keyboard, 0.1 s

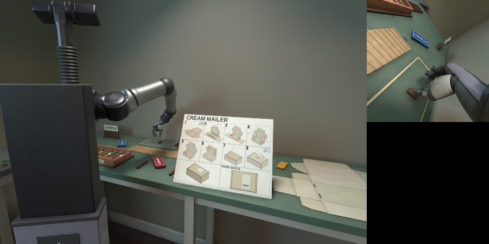R -174 349 1252, 0 100 0, -93 0 37, 21, tips 13 22 105, 20 56 105, 5 56 106, -8 34 55. Base. Camera 411, 0 20 98, 100 -1 0

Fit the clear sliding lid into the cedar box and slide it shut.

> d1 f1
